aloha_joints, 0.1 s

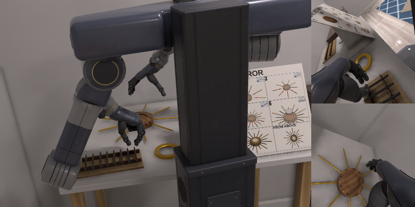R joints 21 83 -96 82 77 -48 10, 530 34 942, -1 -3 -100, 58 81 -3, 96, tips 15 -26 115, 21 120 115, 4 120 116, -13 121 113, -28 117 92. L joints 91 30 -100 118 66 -94 -66, 297 140 872, 3 -1 -100, 7 100 0, 10, tips 15 -34 124, 23 -59 125, 7 -59 125, -10 -41 66, -22 -39 59. Torso joints 602. Base. Camera -773 248 1479, 90 -17 -40, -22 -97 -9
[1.597, 0.524, -1.738, 2.055, 1.160, -1.644, -1.158, 0.10, 0.015, -0.034, 0.124, 0.023, -0.059, 0.125, 0.007, -0.059, 0.125, -0.010, -0.041, 0.066, -0.022, -0.039, 0.059, 0.360, 1.441, -1.671, 1.424, 1.342, -0.843, 0.175, 1.00, 0.015, -0.026, 0.115, 0.021, 0.120, 0.115, 0.004, 0.120, 0.116, -0.013, 0.121, 0.113, -0.028, 0.117, 0.092, 0.602, 0.000, 0.000, 0.000]

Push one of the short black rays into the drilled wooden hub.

[1.657, 0.540, -1.844, 2.036, 1.146, -1.579, -1.187, 0.10, 0.015, -0.034, 0.124, 0.023, -0.059, 0.125, 0.007, -0.060, 0.125, -0.010, -0.041, 0.066, -0.021, -0.039, 0.059, 0.288, 1.448, -1.690, 1.385, 1.222, -0.858, 0.437, 1.00, 0.015, -0.026, 0.114, 0.021, 0.120, 0.115, 0.004, 0.121, 0.117, -0.013, 0.121, 0.113, -0.028, 0.118, 0.092, 0.602, 0.000, 0.000, 0.000]
